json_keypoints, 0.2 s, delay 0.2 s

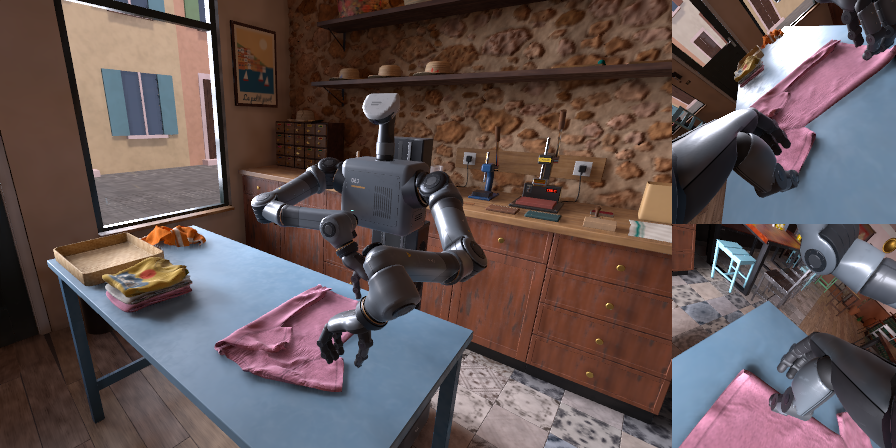R 382 158 69, 1 -1 -100, -5 100 -1, 33, tips 17 22 123, 26 71 125, 6 72 124, -15 72 121. L 625 270 74, 0 0 -100, -3 100 0, 34, tips 17 -21 123, 26 -72 124, 6 -71 124, -15 -72 121. Base. Camera 1138 623 562, -76 -58 -30, -61 79 2
{"right": {"points": [381.3, 159.5, 189.3, 383.6, 131.4, 69.6, 380.8, 184.6, 68.9], "thumb": [16.9, 21.9, 123.3], "index": [25.8, 71.4, 124.5], "middle": [5.6, 71.9, 124.4], "ring": [-14.8, 71.9, 121.4]}, "left": {"points": [625.9, 270.1, 194.2, 624.6, 296.5, 74.1, 626.2, 243.0, 74.2], "thumb": [17.1, -21.4, 123.1], "index": [25.8, -71.5, 124.4], "middle": [5.6, -71.4, 124.2], "ring": [-14.8, -71.6, 121.2]}, "base": [0.0, 0.0, 0.000]}

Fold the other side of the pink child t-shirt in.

{"right": {"points": [350.7, 175.6, 167.6, 352.8, 149.6, 47.5, 350.1, 202.8, 47.8], "thumb": [16.8, 22.1, 123.3], "index": [25.6, 72.0, 124.9], "middle": [5.6, 71.9, 124.3], "ring": [-15.3, 72.0, 121.4]}, "left": {"points": [639.0, 237.0, 170.4, 638.5, 263.6, 50.3, 640.2, 210.0, 50.4], "thumb": [17.2, -20.7, 123.3], "index": [26.3, -71.4, 124.4], "middle": [5.6, -71.2, 124.2], "ring": [-15.3, -71.3, 120.5]}, "base": [-0.1, 0.0, 0.000]}
